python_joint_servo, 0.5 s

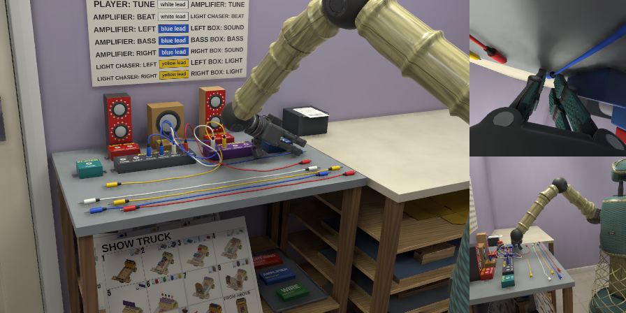R joints 126 4 -13 83 -51 -77 -44, 748 -550 31, -44 -76 -47, 86 -50 0, 18. Torso joints 525. Base. Camera 131 739 503, 51 -79 -34, -83 -55 3
arm.servo_j([2.194, 0.068, -0.219, 1.454, -0.889, -1.341, -0.761])
arm.gripper.move(0.018)
torso.move(0.525)
base.move(0.000, 0.000, 0.000)

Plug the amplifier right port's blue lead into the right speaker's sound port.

arm.servo_j([2.193, 0.068, -0.219, 1.452, -0.887, -1.343, -0.763])
arm.gripper.move(0.000)
